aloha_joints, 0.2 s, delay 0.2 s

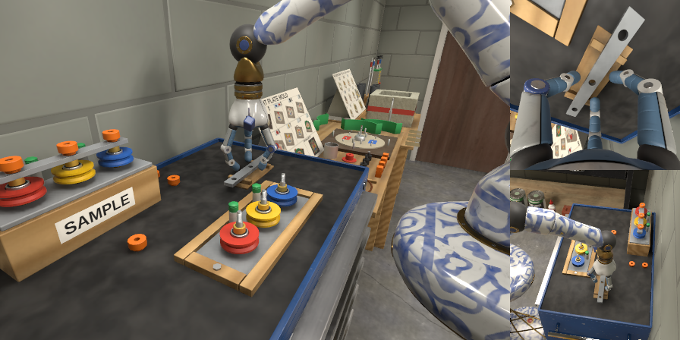R joints 19 37 31 91 -21 58 17, 561 25 33, 0 0 -100, 100 4 0, 50, tips 0 -33 146, 28 16 146, -29 16 147. Torso joints 574. Base. Camera 234 569 295, 45 -79 -41, -87 -50 1
[0.328, 0.641, 0.543, 1.590, -0.373, 1.021, 0.289, 0.35, 0.000, -0.033, 0.146, 0.028, 0.016, 0.146, -0.029, 0.016, 0.147, 0.574, 0.000, 0.000, 0.000]

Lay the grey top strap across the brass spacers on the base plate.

[0.323, 0.656, 0.535, 1.597, -0.381, 0.997, 0.294, 0.35, 0.000, -0.034, 0.146, 0.029, 0.016, 0.146, -0.029, 0.016, 0.147, 0.574, 0.000, 0.000, 0.000]
